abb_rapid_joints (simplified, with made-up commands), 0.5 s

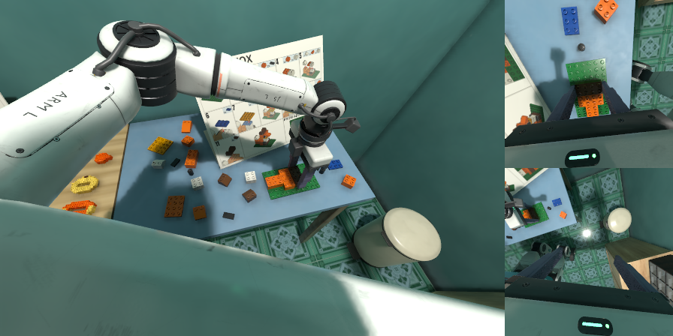R joints -9 125 28 100 -53 98 -156, 372 -383 359, 0 0 -100, 0 -100 0, 128. L joints 90 -1 -108 75 -85 73 13, 450 -58 31, 0 0 -100, -89 -46 0, 62. Torso joints 317. Head 12 57. Camera 137 15 513, 53 11 -84, 21 -98 0
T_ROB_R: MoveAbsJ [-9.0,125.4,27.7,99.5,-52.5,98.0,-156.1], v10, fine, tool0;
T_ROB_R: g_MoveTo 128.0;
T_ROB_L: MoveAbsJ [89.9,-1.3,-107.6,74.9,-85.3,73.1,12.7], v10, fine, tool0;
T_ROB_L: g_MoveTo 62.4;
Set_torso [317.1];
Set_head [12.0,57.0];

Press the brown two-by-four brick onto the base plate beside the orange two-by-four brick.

T_ROB_R: MoveAbsJ [-9.6,125.7,27.8,98.9,-52.4,97.9,-156.4], v10, fine, tool0;
T_ROB_L: MoveAbsJ [88.1,-1.9,-108.6,73.3,-86.2,71.8,12.0], v20, fine, tool0;
T_ROB_L: g_MoveTo 52.7;
Set_torso [315.8];
